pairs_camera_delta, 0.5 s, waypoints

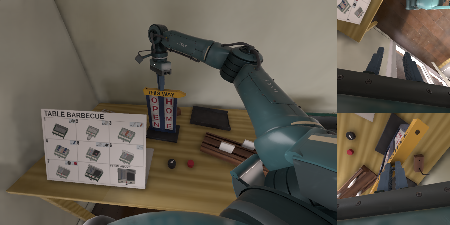R -37 -120 543, 0 81 59, -53 -50 68, 8. L -388 54 60, -1 80 60, 33 57 -75, 40. Base. Head -29 37. Camera 1292, 0 -80 -60

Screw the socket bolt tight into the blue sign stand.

R: position x=+3 y=-1 z=+0 rotation rx=+0.7 ry=+49.7 rz=+36.5 grip=-8 | L: position x=+1 y=+0 z=+0 | head pan=+0.1 tilt=+0.0
